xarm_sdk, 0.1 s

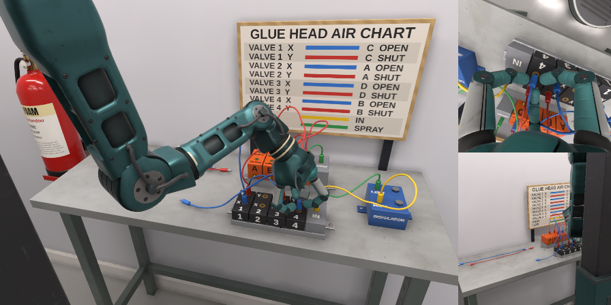R 401 -241 64, 17 -12 -98, 11 99 -11, 22, tips 0 -19 136, 16 9 136, -17 10 136. Base. Camera -189 -326 534, 80 35 -48, 37 -93 -5
arm.set_servo_cartesian([400.8, -241.0, 63.8, -173.8, 10.5, 174.8])
arm.set_gripper_position(125)
arm.move_thumb(0.0, -19.0, 136.5)
arm.move_index(16.1, 9.3, 136.3)
arm.move_middle(-17.2, 9.9, 136.4)
base.move(0.0, 0.0, 0.0)

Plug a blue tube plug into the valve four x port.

arm.set_servo_cartesian([402.3, -242.0, 64.7, -173.3, 8.0, 180.4])
arm.set_gripper_position(129)
arm.move_thumb(0.0, -19.0, 136.4)
arm.move_index(15.8, 9.3, 135.8)
arm.move_middle(-18.1, 10.3, 136.2)
